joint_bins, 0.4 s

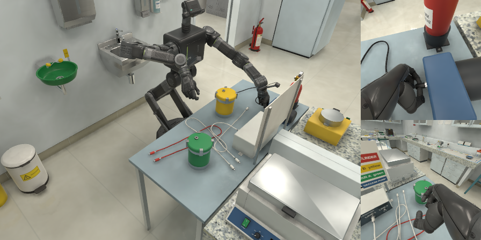R joints 2 114 7 122 -110 58 -67, 466 -399 301, 43 30 -85, 57 -82 0, 14, tips 17 26 106, 17 68 108, 6 43 74, -10 40 66, -21 39 59. L joints 71 6 -64 47 37 -91 148, 659 121 29, 41 -30 -86, 21 -89 40, 1, tips 13 -36 105, 18 -58 107, 7 -45 63, -10 -43 56, -22 -42 51. Torso joints 277. Base. Camera 1191 -1327 1126, -52 56 -64, 73 68 0

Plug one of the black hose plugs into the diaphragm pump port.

128 128 128 128 128 128 128 39 128 128 128 128 128 128 128 128 128 128 128 128 128 128 128 133 117 131 105 129 126 132 0 128 128 128 128 128 128 128 128 128 128 128 128 128 128 128 128 128 128 128
